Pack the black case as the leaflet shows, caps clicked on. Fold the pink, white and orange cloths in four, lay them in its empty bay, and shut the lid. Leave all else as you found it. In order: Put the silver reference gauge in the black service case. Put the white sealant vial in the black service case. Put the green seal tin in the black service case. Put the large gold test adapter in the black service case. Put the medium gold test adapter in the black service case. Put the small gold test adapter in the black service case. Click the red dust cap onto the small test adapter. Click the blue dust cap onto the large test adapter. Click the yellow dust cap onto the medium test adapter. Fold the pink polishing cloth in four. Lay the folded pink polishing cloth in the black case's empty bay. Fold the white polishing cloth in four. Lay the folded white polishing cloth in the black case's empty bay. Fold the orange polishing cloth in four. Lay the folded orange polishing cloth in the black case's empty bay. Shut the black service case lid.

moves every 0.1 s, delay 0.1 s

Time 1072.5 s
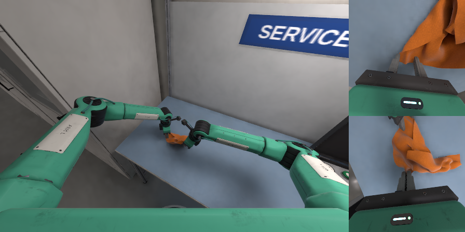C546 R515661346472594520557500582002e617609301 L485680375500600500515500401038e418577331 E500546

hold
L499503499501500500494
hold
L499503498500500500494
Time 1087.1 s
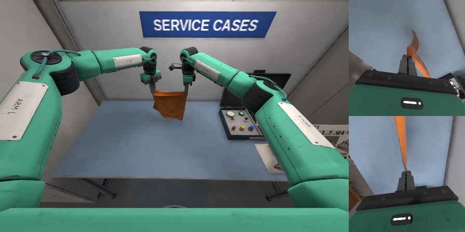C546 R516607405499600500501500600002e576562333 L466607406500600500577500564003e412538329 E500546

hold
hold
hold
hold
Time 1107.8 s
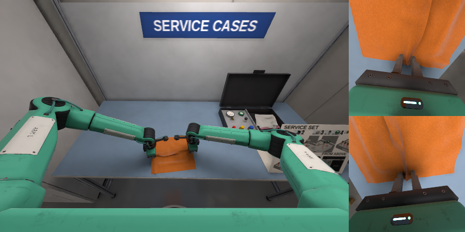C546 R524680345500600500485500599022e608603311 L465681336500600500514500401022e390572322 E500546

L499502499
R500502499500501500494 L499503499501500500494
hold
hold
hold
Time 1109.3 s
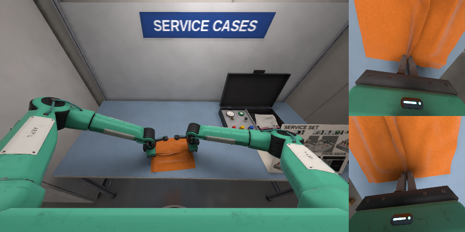C546 R524680345500600500486500599006e608603311 L465681336501600500514500401004e390572322 E500546

hold
hold
R501503499
L499502499
R501502499
L499503499
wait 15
R500503499
hold
R501502499
hold
hold
hold
hold
hold
hold
hold
R500503499
hold
R501502499
hold
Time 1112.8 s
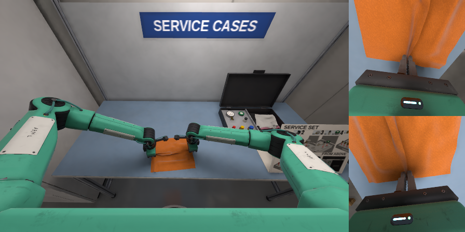C546 R524680345500600500486500599006e608603311 L465681336501600500514500401003e390572322 E500546

hold
hold
hold
hold
R500503499
hold
R501502499
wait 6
R500503499
hold
R500502499
hold
hold
hold
R500499499 L499500498
R500495499 L499496498
R500488499500500500495 L500488498
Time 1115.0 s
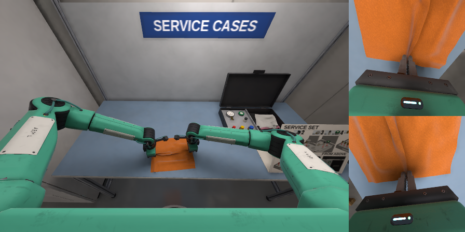C546 R524680345500600500486500599005e608603311 L465680336501600500514500401003e390572322 E500546

R500480498 L500480498500499501500
R501475496 L500476497
R501472495499500500500 L501473497
R501472494498501499500 L502472496499501500500
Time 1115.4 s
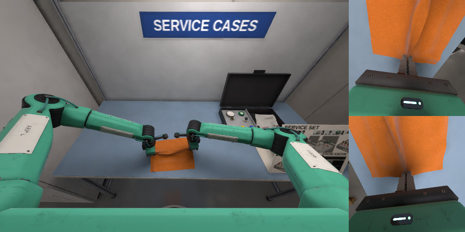C546 R524671344500600500486500599003e610599312 L465672335500600500515500401003e387566321 E500546

R501473492497502499500 L502473495498502500500
R503473489497502500500 L501474494497502500500e499483500
R504474487496503500500 L502473493496502500500
R504474486496503499500 L503473492496503500500
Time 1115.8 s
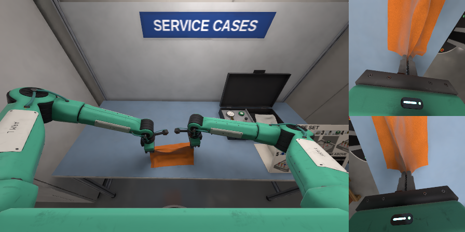C546 R525659340500600496488504599003e613594312 L466660333500600497512497401003e386558320 E500546

R503475485495503499500 L504474491495504500500
R504477483494504500500 L504476490494504500500
R507479481492505500500 L506478490492504499500
R508484479491505499500 L508483489491505499500
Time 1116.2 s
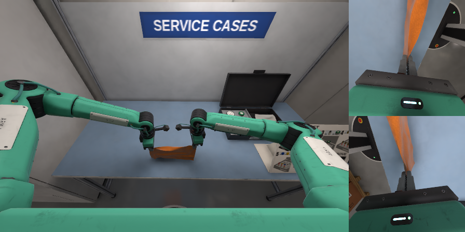C546 R527649333500599488494512599003e616591312 L468649330500599489506489401003e385553320 E500546

R508488480490504499500 L508488489490505500500
R507493485492503500500 L506493492492503500500
R504496491495502500500 L504496495495502500500
R501498495
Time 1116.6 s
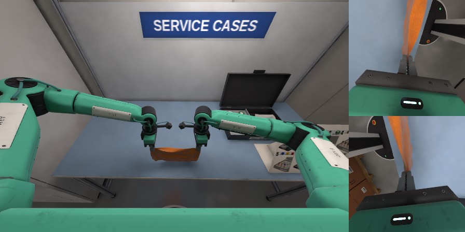C546 R530644326500597476500524597003e618590310 L470644326500597477500477403003e387553321 E500546

hold
hold
hold
hold
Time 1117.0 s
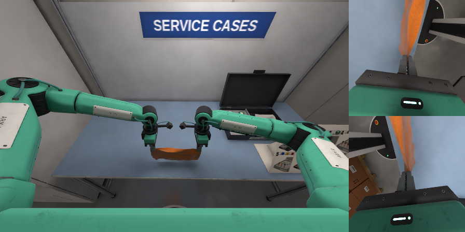C546 R530644326500597475500525597003e618590310 L471644326499597476500476403003e387553321 E500546

hold
hold
hold
hold
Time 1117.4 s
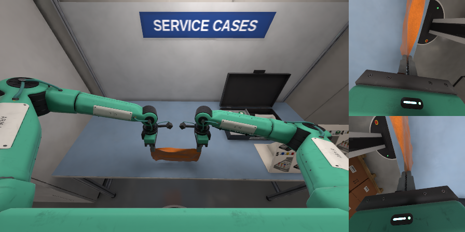C546 R530644326500597475500525597003e618590310 L471644326499597476500476403003e387553321 E500546

hold
hold
hold
hold
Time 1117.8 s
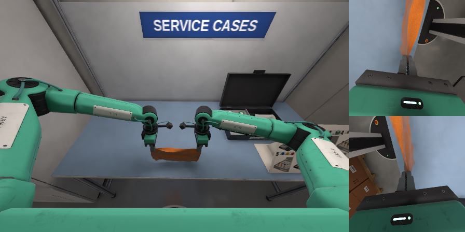C546 R530644326500597475500525597003e618590310 L471644326499597476500476403003e387553321 E500546

hold
hold
hold
hold
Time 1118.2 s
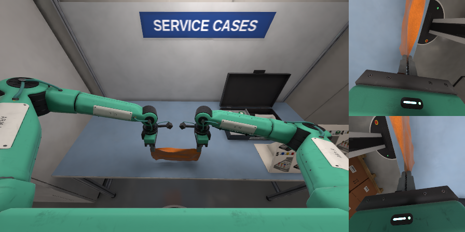C546 R530644326500597475500525597003e618590310 L471644326499597476500476403003e387553321 E500546

R500501500499501500500 L500501500499500500500
R501503502 L500503502498500500500
R501506505498500500500 L501506505497500500500
R502509508496500500500 L502509508496500500500
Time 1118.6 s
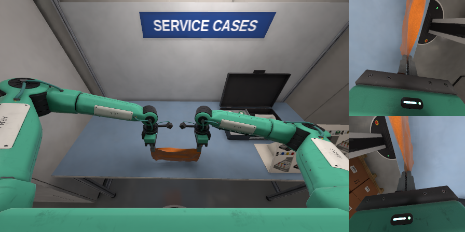C546 R531645327500597474500526597003e618591310 L471645327499596474500474404003e388555322 E500546

R502511511495501500500 L502512511496500500500
R502512513495501500500 L502513513496500499500
R502511514496500500500 L502511514495500499500
R502509515496500500500 L501509516495501500500
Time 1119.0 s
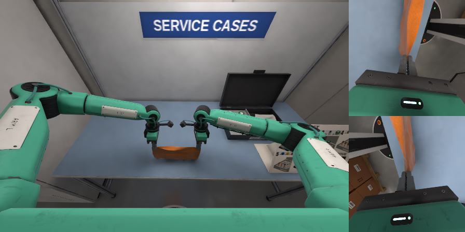C546 R531650332500594467501533594003e615593311 L472651332500594467500467406003e392560323 E500546

R502507517496500500500 L501507517496501500500
R503505518496500500500 L502505518497500500500e514507506
R502504518496500501500 L502504518497500500500e514504506
R501504518497500500500 L502503518496500500500e515506506
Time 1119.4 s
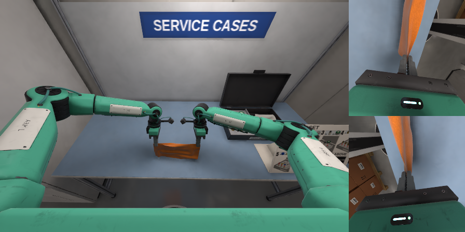C546 R532653339500592461501539592003e612594313 L472654340500592462499462408003e396563325 E500546

R502504518497500500500 L501504518496500500500e516510506
R501505518497500500500 L501505518497500500500e515511505
R501507518 L500507518
R501508518 L500508518
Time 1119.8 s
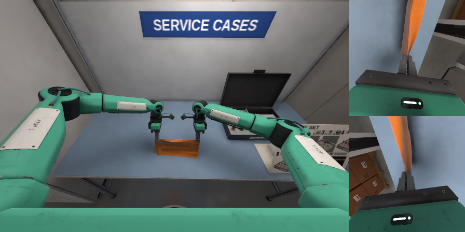C546 R533656349499590456501544590003e606594317 L473656349500590456499456410003e402566327 E500546

R501508518 L500509518
R500509517 L500509517
R500510517 L500511516
R500511516 L500511516
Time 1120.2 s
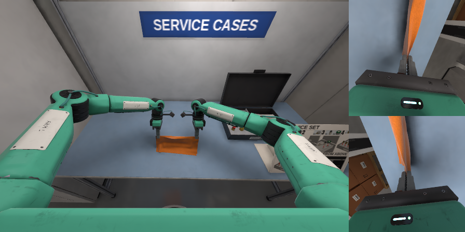C546 R533660356500590456501544590003e602594318 L473660356500590456499456410003e406569328 E500546

R500512515 L500512515
R500513514 L500513514
R501515513 L499514513
R500515512 L500515513
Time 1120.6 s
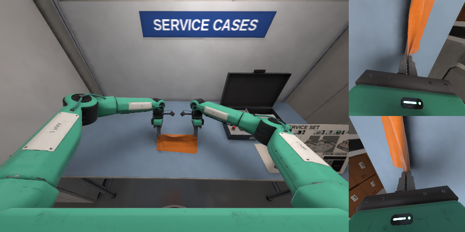C546 R533666364500590456501544590003e594596321 L473666365500590456499456410003e414575329 E500546

R500515511 L500516512
R500516511 L500516511
R500515509 L499515509
R500513507 L500513507
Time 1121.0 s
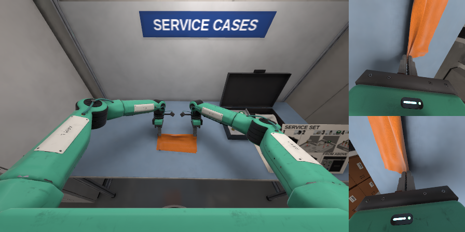C546 R533674370499590456501544590003e587598322 L473674370500590456499456410003e421582330 E500546

R500509504 L500509504
R500505502 L500504501
L499501500500500501500
hold
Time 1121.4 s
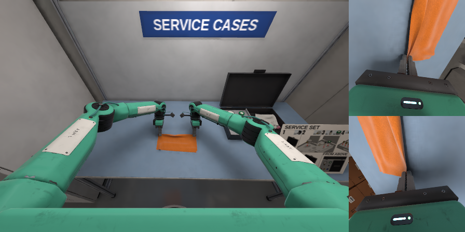C546 R533677372500590456501544590003e584599322 L473677372500590457499457410003e423584329 E500546

hold
L500499498
R500499498500500500514 L500499498500500500514
R500498497500500500511 L500498497500500500510
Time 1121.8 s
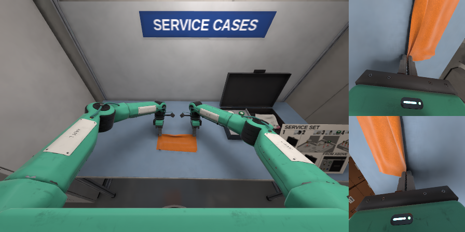C546 R533677372500590456501544590009e585599322 L473678372500590456499456410012e424584329 E500546

R500498497500500500511 L500498497500500500508
R500498497 L499498496
R500497496 L499498496
R500497497 L500497498
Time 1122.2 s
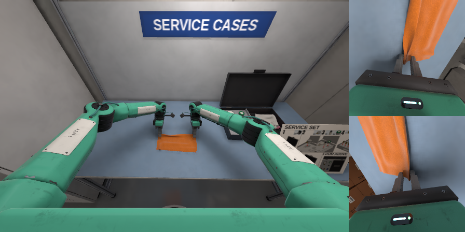C546 R533677371500590456501544590020e585599322 L473677371499590456499456410020e423584329 E500546

R500496500 L500496500
R500492502 L500491501
R500487503 L500487503
R500482505 L499482505
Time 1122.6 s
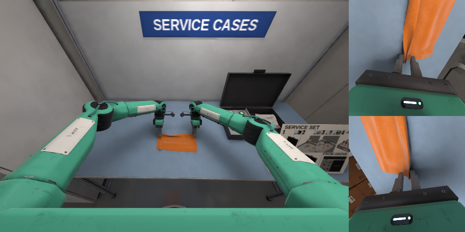C546 R533674372500590456501544590020e586598323 L473674372499590456500456410020e422582330 E500546

R500480505 L500480506
R499485503501499501500 L499485503501501499500
R499492500503498502505 L498492499502502498504
R498493498505496504500 L496494498504503496500
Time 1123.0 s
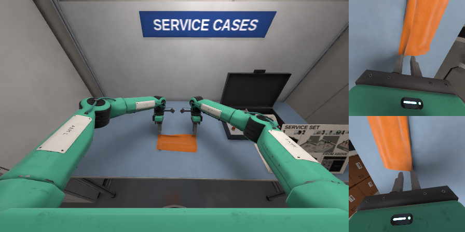C546 R533668374499591458499542591025e588595323 L473668374500591458498458409024e420578330 E500546

R497491497507494506504 L495492498506505495503
R497489497509492508500 L493490497508506494500
R496487497511491509504 L493489497509507492504
R496486497511491509500 L493488497509508492500e474488494
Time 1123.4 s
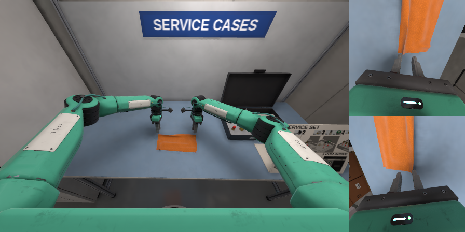C546 R532664373494595468486531594033e594594321 L471665374505594467488467406031e412575329 E500546

R495486497511491509504 L493488497509508492503e476489494
R494487497511491509500 L493488498509508492500
R494488496510491509504 L493489497509507492504
R494489497509490508500 L493488497509507492500
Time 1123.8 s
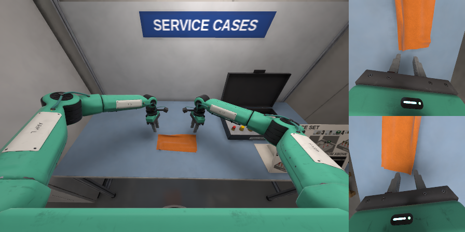C546 R529658372483597485468509594041e606593317 L467660373514597481472485405038e397569325 E500546

R493489497508489506504 L493488497508508493500
R493491496506487503500 L492488497507509494500
R494492496504485500503 L490488496507509495500
R494493496503484498500 L489488496505511499500
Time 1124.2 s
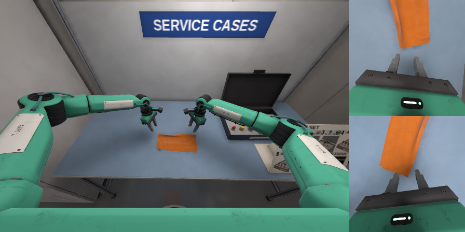C546 R527655371479597490453499588048e609592316 L464656372521597489460498408038e389567321 E500546

R494493495503484498503 L488488495503513502503
R494494495503484498500 L488488495503513503500
R494494496503483498503 L488489495503513503500
R493494496503483498500 L488488495502514503500
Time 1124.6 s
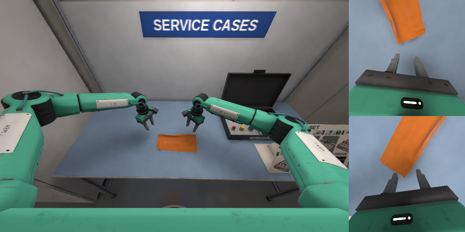C546 R524652370486599491430496571054e606590318 L458650370516598491441503419041e383563318 E500546

R492494495503484498504 L486488495502514503500
R492494496503484498500 L486489495503513502500
R492494496503484497503 L487489495503513503500
R493494496503484497500 L488488496503513503500
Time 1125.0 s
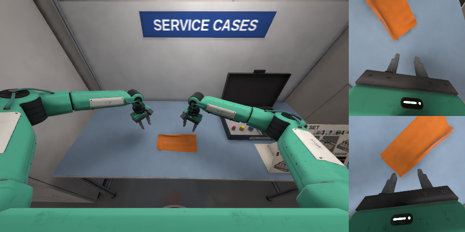C546 R520650368491599493414496551061e603587321 L453645369511599493426503433041e379559316 E500546

R493494496503484498503 L487488496503513503500e496491497
R493494496503484498500 L487489495503514503500e496490497
R492494496503483498503 L488488495503514503500
R492495496503484498500 L488488495503513503500
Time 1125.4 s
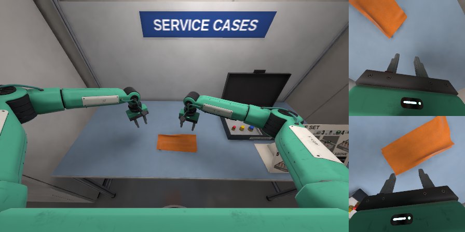C546 R517647367496600496404497527067e600585323 L447640367505600496413502451041e376554313 E500546

R493494496503484498503 L488489496503513503500
R494495496502485498500 L489490496502512502500
R495495497502488498500 L490491497502510502500
R496497497502492499500 L494493497502507502500
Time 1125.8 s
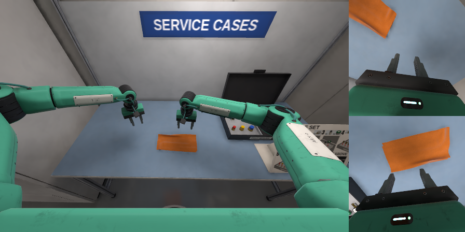C546 R514646366500600499400500506070e598583325 L442636366501600499406501467041e372552310 E500546

R498498498501495500500 L497496498501504501500
R500498499 L499497498500502501500
R501498499500499500500
L501499499
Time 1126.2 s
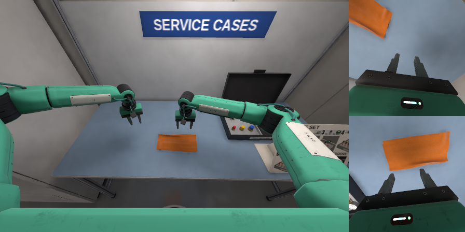C546 R513645365500600500400500501070e597582325 L441635366500600500404500471041e372551309 E500546

hold
R500500499
R499502498
R497506497500501500495
R494512495
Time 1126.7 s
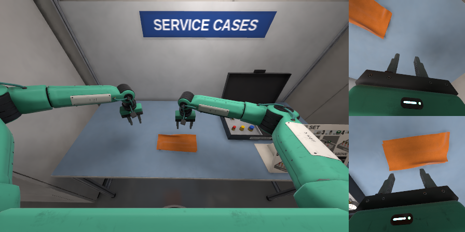C546 R513646365500600500400500501070e596583325 L441635366500600500404500471041e372551310 E500546

R491518493500500500495
R488523492500501500500
R487525491501501500494
R486526490501501500500
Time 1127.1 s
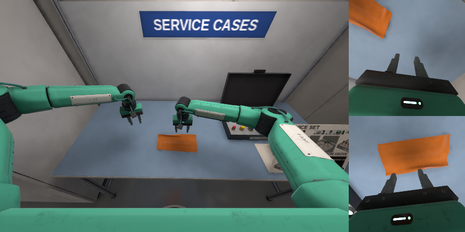C546 R509653363500600500400500502060e593587325 L441635366500600500404500471041e372551310 E500546

R487527491
R490528493500501501500
R493529494
R496527496
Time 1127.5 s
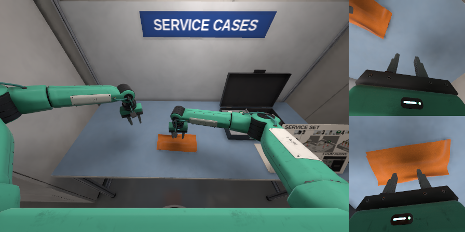C546 R503667360500600500400500504054e587595324 L441635366500600500404500471041e372551310 E500546

R499523498501500500497
R501516499
R501510499
R501504499
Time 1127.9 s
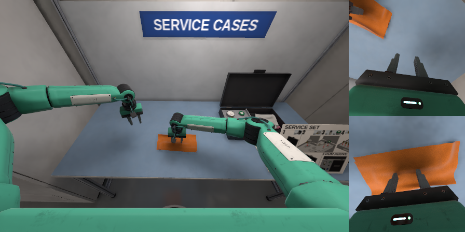C546 R502677359500600500400500504051e585599323 L441635366500600500404500471041e372551310 E500546

hold
hold
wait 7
R501501499
R501502499
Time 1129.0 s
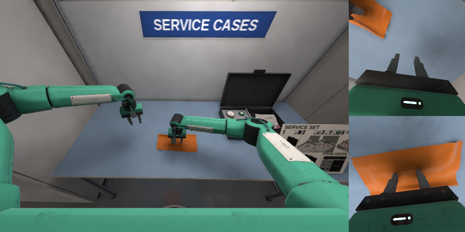C546 R502678359500600500400500504051e585599323 L441635366500600500404500471041e372551310 E500546

R501502499
R501502499
R501502499
R501502499
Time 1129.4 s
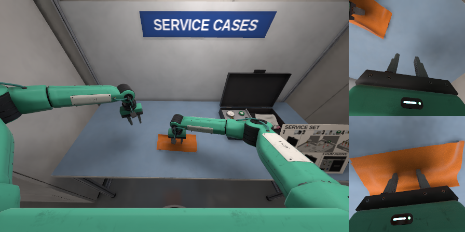C546 R502679359500600500400500504051e585599323 L441635366500600500404500471041e372551310 E500546

R501502499
R500502499500500500494
R501502499
hold
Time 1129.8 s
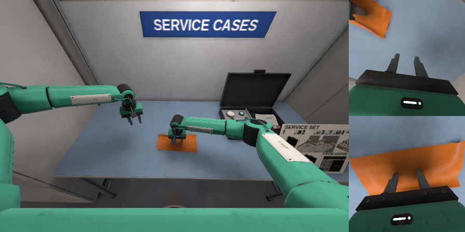C546 R502680359500600500400500504045e585600323 L441635366500600500404500471041e372551310 E500546

R501503499
R501503499500500500496
hold
R502502499
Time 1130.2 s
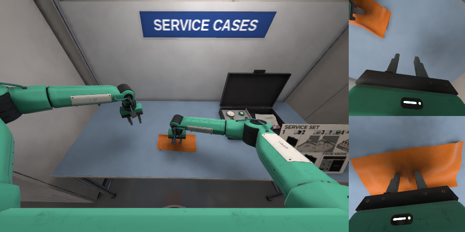C546 R502680359499600500400499504041e585600323 L441635366500600500404500471041e372551310 E500546

hold
R502502499500500499494
hold
hold
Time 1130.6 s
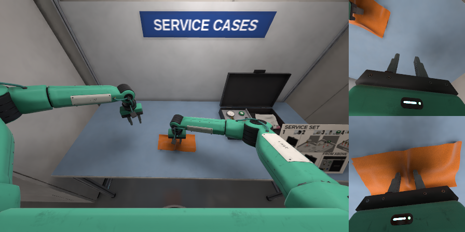C546 R502679359500600500400500503035e585600323 L441635366500600500404500471041e372551310 E500546

hold
R502503498500501500495
hold
hold
R501502499
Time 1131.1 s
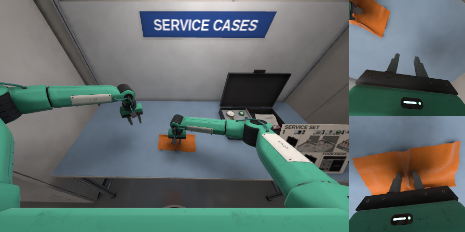C546 R502680359499600501400499504030e585600323 L441635366500600500404500471041e372551310 E500546

R501502499499500500495
hold
R502503498500500499500
hold
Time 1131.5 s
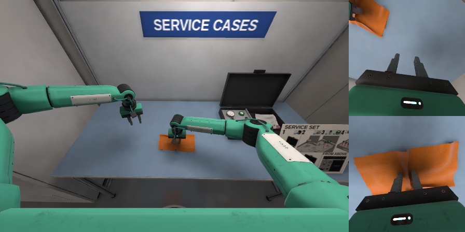C546 R502680359499600500400499504025e585600323 L441635366500600500404500471041e372551310 E500546

R502502498500500500494
hold
hold
R501503499
R501503499500500499495
